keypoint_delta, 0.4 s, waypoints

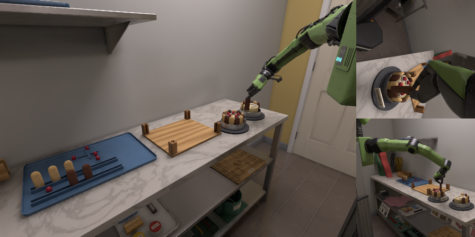R 413 318 1048, -50 82 28, -48 0 -88, 0, tips 16 36 124, 17 57 125, 6 45 63, -10 43 56. Base. Camera 1323, -1 39 92, 100 3 0

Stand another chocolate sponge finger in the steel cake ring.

R483490547547502537535502547t501509497i501492497m500500500r500500500 B500500501
